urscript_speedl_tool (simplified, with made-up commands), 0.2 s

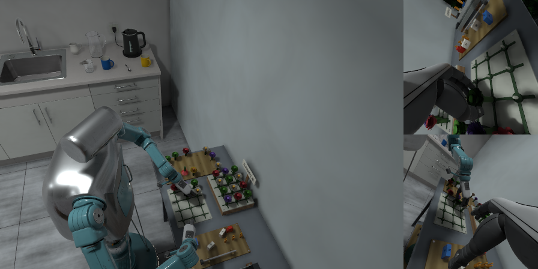R 16 1231 567, 3 97 26, 10 -26 96, 96, tips 15 -12 123, 21 106 124, 4 106 125. L 4 1361 884, 20 94 28, -81 -1 59, 37, tips 14 -19 124, 21 -71 126, 4 -70 125. Base. Camera 1424, 5 70 71, 100 -6 0

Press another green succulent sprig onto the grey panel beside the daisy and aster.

right: speedl(in_tool([0.000, 0.000, 0.000, 0.00, 0.00, 0.00]), a=5)
right: rq_move(0)
right: set_thumb([0.000, 0.000, 0.000])
right: set_index([0.000, 0.000, 0.000])
right: set_middle([0.000, 0.000, 0.000])
left: speedl(in_tool([0.003, 0.000, 0.026, 0.00, 0.00, 0.00]), a=5)
left: rq_move(198)
left: set_thumb([0.004, -0.031, -0.015])
left: set_index([0.000, 0.020, -0.010])
left: set_middle([0.003, 0.014, -0.006])
set_base([0.000, 0.000, 0.00])
